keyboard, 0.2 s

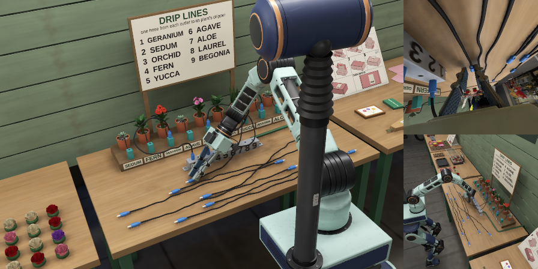R -98 957 1294, -61 70 -37, 52 0 -86, 20. Base. Camera 984, -4 52 85, 100 8 0

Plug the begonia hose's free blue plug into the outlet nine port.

-
